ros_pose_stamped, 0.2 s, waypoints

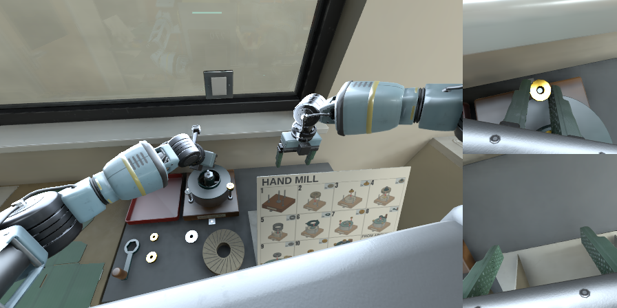R 485 -320 961, -2 -1 -100, -12 -99 1, 97. L 594 -29 921, 51 -31 -80, -52 -86 1, 24. Base. Head -12 45. Camera 108 -17 1434, 69 -15 -71, -21 -98 0
right_pose: {position: {x: 0.4855, y: -0.3201, z: 0.9611}, orientation: {x: 0.998, y: -0.059, z: -0.008, w: 0.006}}
right_gripper: {position: 0.0967}
left_pose: {position: {x: 0.5939, y: -0.0288, z: 0.9212}, orientation: {x: 0.914, y: -0.253, z: 0.304, w: 0.088}}
left_gripper: {position: 0.0237}
base: {forward: 0.0000, left: 0.0000, turn_left: 0.000}
head: {pan: -0.210, tilt: 0.785}

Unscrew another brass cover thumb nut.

right_pose: {position: {x: 0.4856, y: -0.3201, z: 0.9616}, orientation: {x: 0.998, y: -0.059, z: -0.007, w: 0.005}}
left_pose: {position: {x: 0.5949, y: -0.0294, z: 0.9223}, orientation: {x: 0.911, y: -0.262, z: 0.303, w: 0.092}}
left_gripper: {position: 0.0141}
base: {forward: -0.0002, left: 0.0000, turn_left: 0.000}
head: {pan: -0.208, tilt: 0.785}
